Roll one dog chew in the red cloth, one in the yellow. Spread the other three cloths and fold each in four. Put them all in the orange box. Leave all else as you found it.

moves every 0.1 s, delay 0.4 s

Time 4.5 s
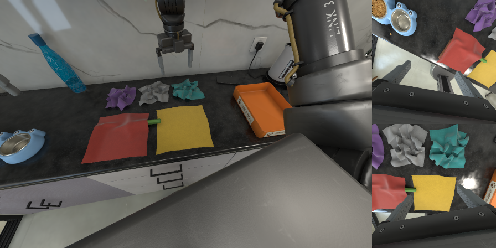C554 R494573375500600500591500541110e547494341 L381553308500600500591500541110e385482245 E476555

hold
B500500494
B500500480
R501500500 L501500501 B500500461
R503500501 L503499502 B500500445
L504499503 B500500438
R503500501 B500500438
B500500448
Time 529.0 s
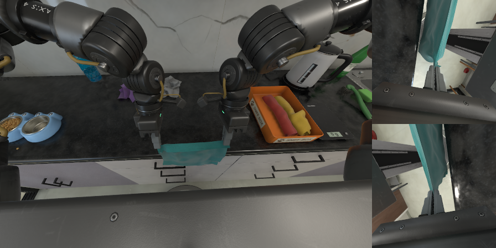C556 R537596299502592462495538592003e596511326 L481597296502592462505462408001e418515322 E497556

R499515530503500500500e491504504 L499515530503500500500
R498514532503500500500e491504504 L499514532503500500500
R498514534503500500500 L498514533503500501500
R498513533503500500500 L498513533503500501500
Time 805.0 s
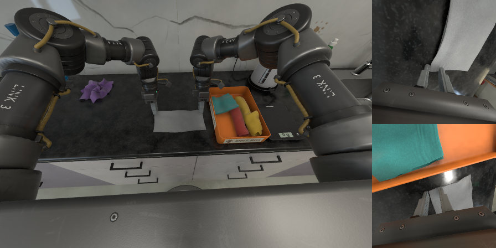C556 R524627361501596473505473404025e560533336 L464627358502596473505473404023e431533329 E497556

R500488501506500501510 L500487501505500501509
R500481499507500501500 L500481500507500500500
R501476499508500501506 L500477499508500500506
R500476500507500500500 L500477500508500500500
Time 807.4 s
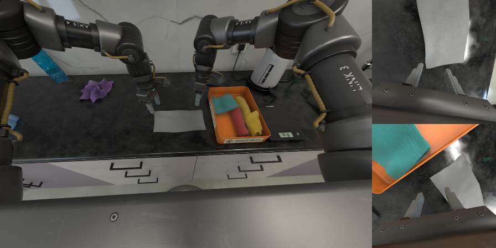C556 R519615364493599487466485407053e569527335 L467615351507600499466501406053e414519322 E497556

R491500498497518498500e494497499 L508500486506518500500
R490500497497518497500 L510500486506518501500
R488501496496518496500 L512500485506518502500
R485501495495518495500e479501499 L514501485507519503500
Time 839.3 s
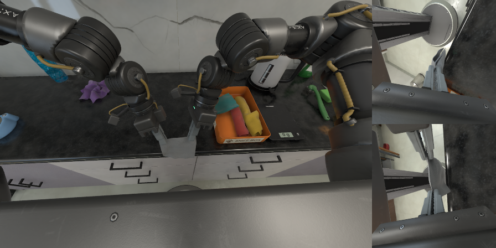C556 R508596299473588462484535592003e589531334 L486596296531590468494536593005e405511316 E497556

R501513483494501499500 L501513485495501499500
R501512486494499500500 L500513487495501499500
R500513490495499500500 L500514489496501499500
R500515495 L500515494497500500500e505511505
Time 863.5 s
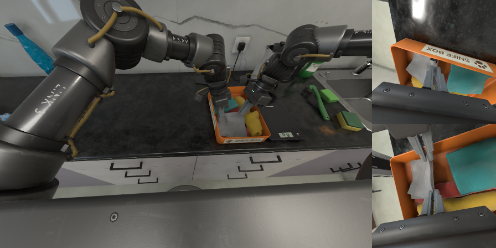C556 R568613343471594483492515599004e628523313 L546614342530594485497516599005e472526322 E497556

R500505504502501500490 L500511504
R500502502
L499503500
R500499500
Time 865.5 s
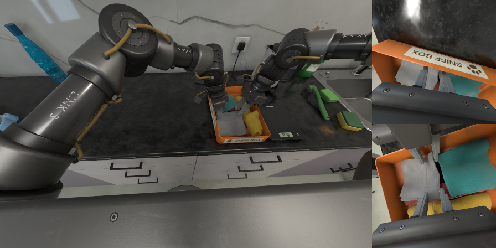C556 R567616349472595487493512599030e626526315 L545621348529595490496512599027e474531322 E497556

R500491504502500500500 L499491504502499500500
R500487502503501500500 L498485502502499501503
R501482501503501499500 L496477501502498502500
R502479500503501499500 L495473500502498502500
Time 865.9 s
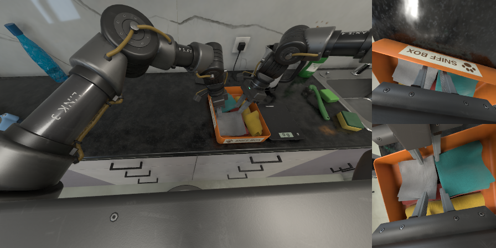C556 R567614351472595487493511599034e625525316 L545620350529595491496511599031e475530321 E497556

R502480500502500499500 L495473500502498502500
R502483501502500499503 L495478500502498502500
R501490501 L497486500
hold
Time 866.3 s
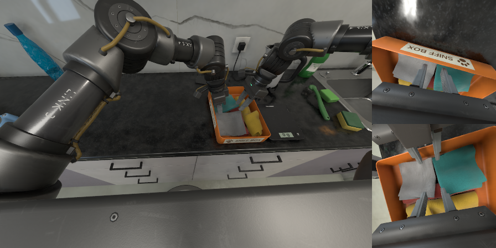C556 R567609353472596491493508599034e626522313 L544614351528596494494508599034e473524320 E497556

hold
hold
hold
hold
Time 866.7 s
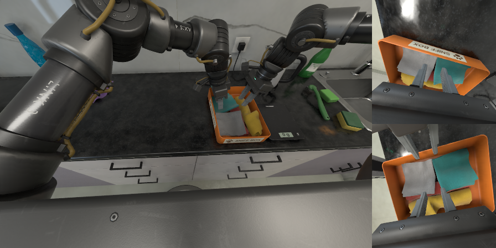C556 R568603353473596493494505600037e627520312 L543606351526597497492505600034e473519319 E497556

hold
L486493499500498502503
L472487499500495503504
L459480499500492504500
L454479499500491504500
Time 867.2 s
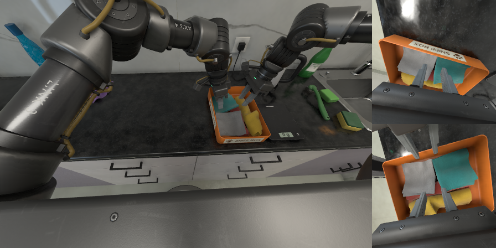C556 R568603353473596493494505600037e627520312 L543606351526597497492506600034e473519319 E497556

L451479499500491505500
L450483499500491505500e464476497
L451488499500490505500e465480496
L451491500500489504500e465484497
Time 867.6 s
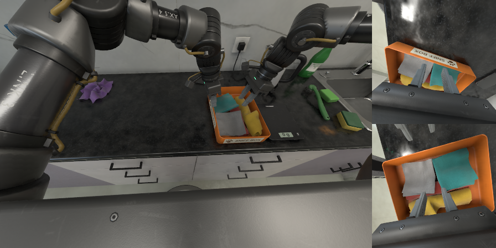C556 R568603353473596493494506600037e627520312 L530600351522598499483505598038e462512320 E497556

L450493501500489504500
L448494502500488504500
L447495502499487504500
L447494503499487504500
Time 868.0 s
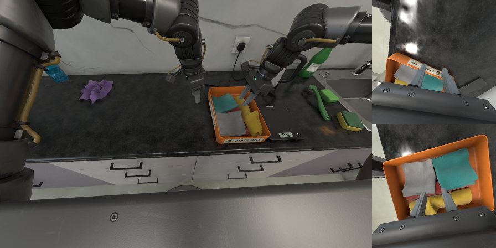C556 R568604353473596493494506600037e627520312 L510595351516599502469503595038e447504319 E497556

L446494504500486504500
L446495504500486503500
L445496505501485503500
L447496506501486503500e468494489
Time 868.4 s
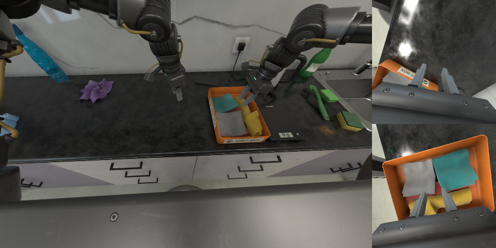C556 R568604353473596493494506600037e627520312 L490593352510599504454501589038e433500317 E497556

L447497506501485503500e470494488
L448497506501485502500
L448497506501485502500
L449498507501485502500
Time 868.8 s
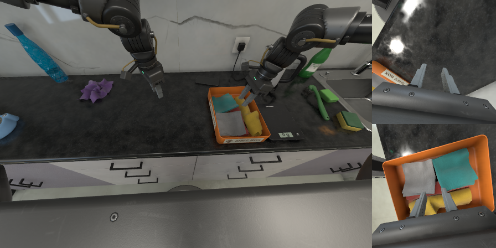C556 R568604353473596493494506600037e627520312 L469591354506600506437498578038e418499313 E497556

L451498507501485502500e469508491
L453499507502485501500e468511491
L454500507502486501500
L454502508503485500500
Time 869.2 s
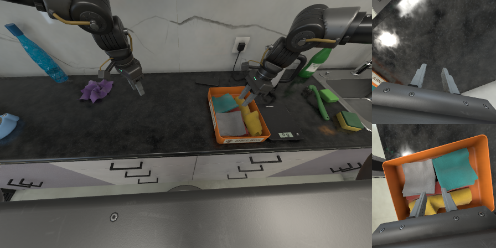C556 R568604353473596493494506600037e627520312 L449590356502600508423496563038e406498309 E497556

L454503510503485500500
L453504511503484500500e473516491
L453505512503484500500e475518492
L452506513504483499500
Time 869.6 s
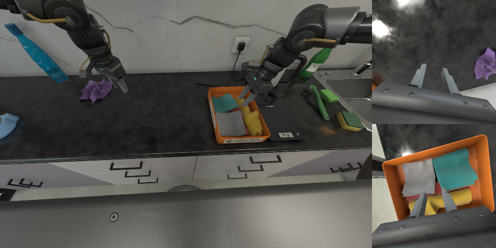C556 R568604353473596493494506600037e627520312 L431590359499599511412494547038e394502305 E497556

L453506513504483499500
L455507513504483499500
L457507513504483499500
L457508514504484499500
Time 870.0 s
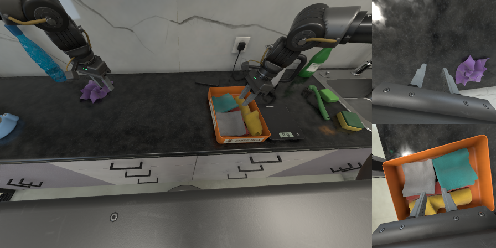C556 R568603353473596493494506600037e627520312 L412591364497599515404493526038e384508301 E497556

L460508513503485498500
L463507513504486498500e489516498
L467506511504487498500e490515499
L469505510503488499500
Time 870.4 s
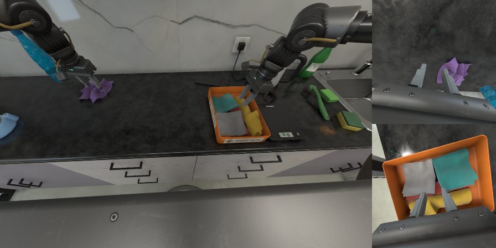C556 R568603353473596493494505600037e627520312 L394594369495598519400494503038e378513299 E497556

L473504508503490499500
L479504507502492499500
L488502504
hold
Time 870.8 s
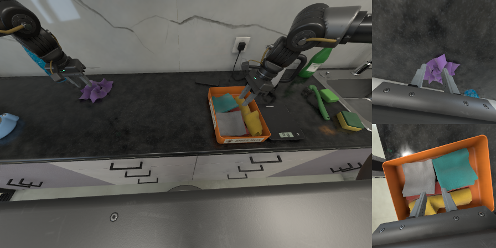C556 R568604353473596493494505600037e627520312 L381597373494597522401498485038e375519299 E497556

L500499500
hold
hold
L499503500499505501500
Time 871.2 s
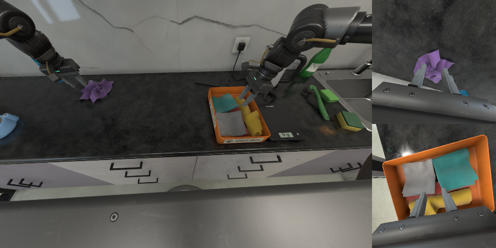C556 R568604353473596493494506600037e627520312 L375598375494597523403499478038e374520299 E497556

L499506501498510502500
L499508502497514503500
L499508503497516503500e504508507
L499508503496518503500
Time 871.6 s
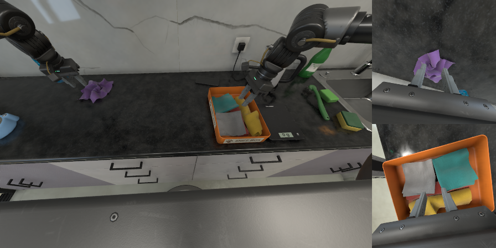C556 R568604353473596493494506600037e627520312 L375598375494597523402498480038e374520299 E497556

L498510502496519503497
L498509503496519503500
L498510502496519503500e507508509
L498510503496519503500e507510509
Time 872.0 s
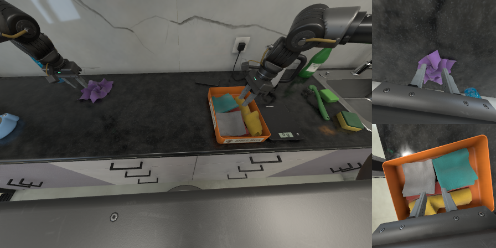C556 R568604353473596493494506600037e627520312 L374602376494598520400494501038e376523302 E497556

L498510502496518502500
L498510503496518502500
L498510503496517502500
L499511503496517502500
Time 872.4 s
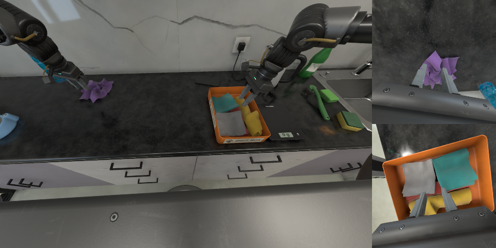C556 R568604353473596493494505600037e627520312 L374606377495599516404491527035e379525305 E497556

L499511503496517501500e512512512
L498511503496518501500e512515512
L498511502496517500500
L499510503496516500500
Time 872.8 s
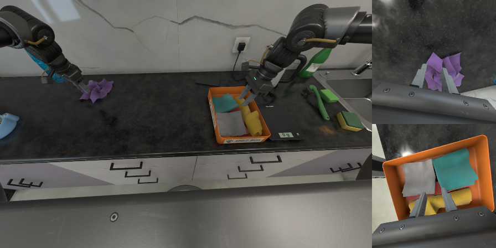C556 R568604353473596493494506600037e627520312 L373610378496599511413491549035e384528310 E497556

L499509502497514500500
L499508502497512501500e512512510
L498507501498509501500e511511508
L500504501499505500500e510509506
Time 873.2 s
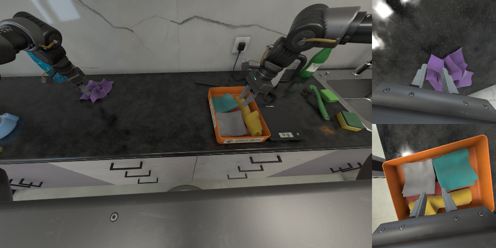C556 R568604353473596493494506600037e627520312 L372614379498600507427494568035e389533315 E497556

hold
hold
hold
L499503500500500500489
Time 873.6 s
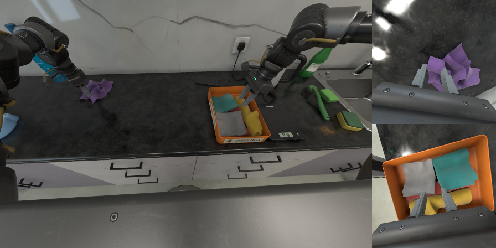C556 R568604353473596493494506600037e627520312 L372617380498600504437496577035e394537318 E497556

L499506500500501500478
L500509500
L500510500500500500492
L500511500
L500511500
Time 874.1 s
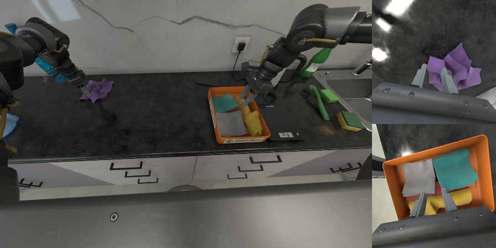C556 R568604353473596493494505600037e627520312 L372617380498600504437496577024e394538319 E497556

L500511500
L499511499
L499511500
L500511500
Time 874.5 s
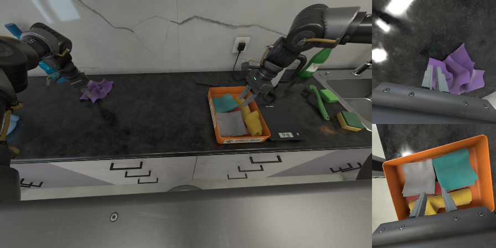C556 R568604353473596493494506600037e627520312 L372621380498600504437496578008e394540319 E497556

L501509500
L500508500
L500504500
hold
